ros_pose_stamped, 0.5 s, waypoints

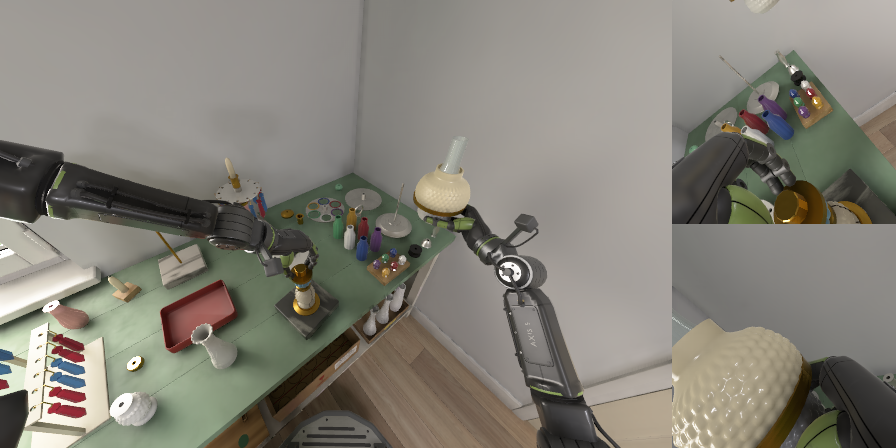R 563 -253 290, 56 82 -11, 83 -56 0, 72, tips 14 5 124, 23 92 125, 5 93 125, -10 43 56, -22 41 51. L 437 93 204, -1 0 -100, -66 75 0, 36, tips 15 -21 125, 24 -72 125, 7 -72 125, -10 -40 66, -22 -40 59. Base. Head 1 43. Camera 108 0 665, 73 1 -68, 1 -100 0
right_pose: {position: {x: 0.5632, y: -0.2531, z: 0.2901}, orientation: {x: -0.659, y: -0.349, z: -0.589, w: 0.312}}
right_gripper: {position: 0.0719}
right_thumb: {thumb_x: 0.0143, thumb_y: 0.0054, thumb_z: 0.1242}
right_index: {index_x: 0.0229, index_y: 0.0916, index_z: 0.1254}
right_middle: {middle_x: 0.0051, middle_y: 0.0928, middle_z: 0.1254}
right_ring: {ring_x: -0.0100, ring_y: 0.0429, ring_z: 0.0562}
right_little: {little_x: -0.0221, little_y: 0.0415, little_z: 0.0508}
left_pose: {position: {x: 0.4372, y: 0.0927, z: 0.2041}, orientation: {x: 0.354, y: -0.935, z: 0.001, w: 0.004}}
left_gripper: {position: 0.0364}
left_thumb: {thumb_x: 0.0150, thumb_y: -0.0209, thumb_z: 0.1246}
left_index: {index_x: 0.0242, index_y: -0.0721, index_z: 0.1249}
left_middle: {middle_x: 0.0068, middle_y: -0.0724, middle_z: 0.1254}
left_ring: {ring_x: -0.0098, ring_y: -0.0402, ring_z: 0.0658}
left_little: {little_x: -0.0216, little_y: -0.0396, little_z: 0.0590}
base: {forward: 0.0000, left: 0.0000, turn_left: 0.000}
head: {pan: 0.012, tilt: 0.750}

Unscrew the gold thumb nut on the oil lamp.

right_pose: {position: {x: 0.5625, y: -0.2528, z: 0.2929}, orientation: {x: -0.659, y: -0.350, z: -0.589, w: 0.311}}
right_gripper: {position: 0.0573}
right_thumb: {thumb_x: 0.0207, thumb_y: 0.0613, thumb_z: 0.1072}
right_index: {index_x: 0.0200, index_y: 0.0619, index_z: 0.1224}
right_middle: {middle_x: 0.0062, middle_y: 0.0617, middle_z: 0.1193}
right_ring: {ring_x: -0.0106, ring_y: 0.0421, ring_z: 0.0566}
right_little: {little_x: -0.0218, little_y: 0.0415, little_z: 0.0508}
left_pose: {position: {x: 0.4379, y: 0.0932, z: 0.2054}, orientation: {x: 0.100, y: -0.995, z: -0.001, w: 0.003}}
left_gripper: {position: 0.0371}
left_thumb: {thumb_x: 0.0147, thumb_y: -0.0207, thumb_z: 0.1246}
left_index: {index_x: 0.0242, index_y: -0.0728, index_z: 0.1249}
left_middle: {middle_x: 0.0068, middle_y: -0.0722, middle_z: 0.1253}
left_ring: {ring_x: -0.0098, ring_y: -0.0405, ring_z: 0.0655}
left_little: {little_x: -0.0210, little_y: -0.0397, little_z: 0.0585}
head: {pan: 0.011, tilt: 0.748}
